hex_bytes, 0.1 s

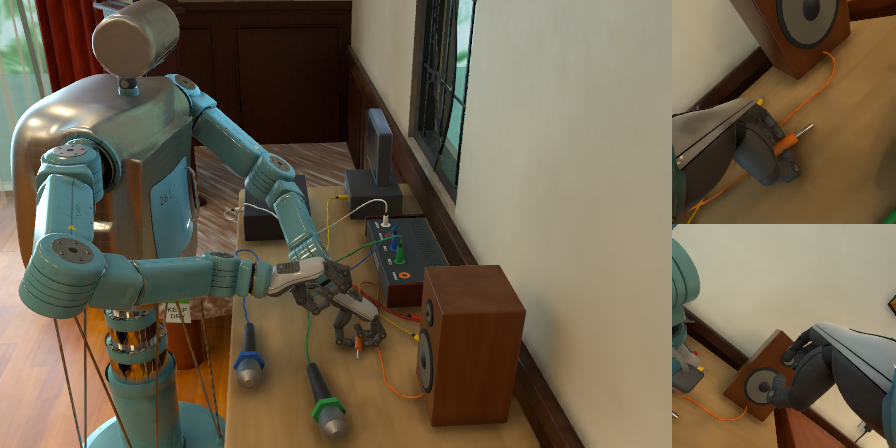R 12 668 992, 67 74 6, 74 -67 7, 14, tips 17 26 106, 17 68 108, 6 43 74. L 56 865 1110, -1 99 -14, -100 0 4, 11, tips 18 -28 106, 17 -66 107, 6 -43 74. Base. Camera 862, 0 46 89, 100 -1 0

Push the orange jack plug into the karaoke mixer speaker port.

800800800800800800DA2800800800800800800800800800800800800800800800F0F80080080080D818802800800800800800800
